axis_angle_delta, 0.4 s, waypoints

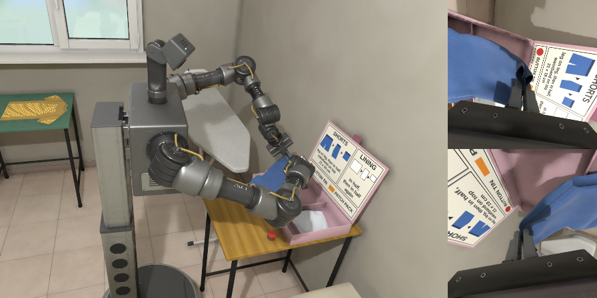R 673 58 218, 45 69 -57, -76 -3 -64, 7. L 658 134 234, 64 9 -76, 76 3 64, 6. Base. Camera 4 -1035 1049, 23 82 -53, 97 -22 9

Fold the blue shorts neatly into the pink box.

right position: 0.0 0.0 -3.4; gripper: 0.5
left position: 0.0 0.0 -3.4; rotation: 0.54 -0.79 0.29 0.1; gripper: 0.4
base: 0.0 0.0 0.0
